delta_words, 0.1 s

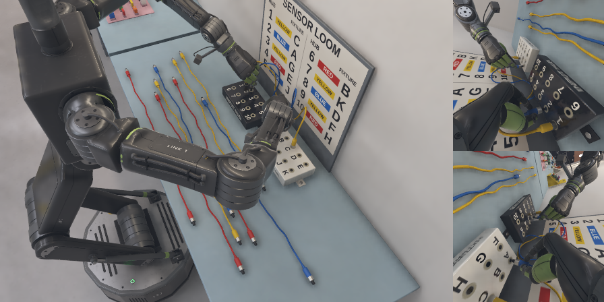R 182 814 747, 54 81 25, -42 0 91, 0, tips 17 35 124, 16 56 125, 6 44 65, -10 42 58, -22 41 53. L 95 815 938, 53 81 26, -43 -1 90, 2, tips 19 -34 124, 16 -59 126, 7 -45 65, -10 -43 57, -22 -41 52. Base. Camera 896, 0 79 61, 100 0 0

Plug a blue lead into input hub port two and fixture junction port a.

R left 2 down 3 away 1 tipnear 1 tipright 1t500506498i501494498m500500500l501500499 L left 1 down 4 tipleft 1 close 2t499493498i501507498m500500500r500500499l501500500 B500500500
